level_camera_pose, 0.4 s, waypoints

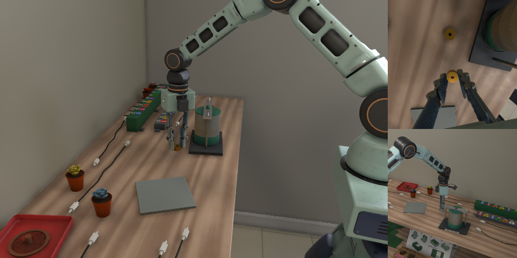R -41 476 967, 0 100 -1, 91 1 42, 27. Base. Camera 1391, 1 40 92, 100 -3 0
R490619492500600499591501542027 B500500500

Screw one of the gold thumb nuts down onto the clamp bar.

R503586499500600499587501550019
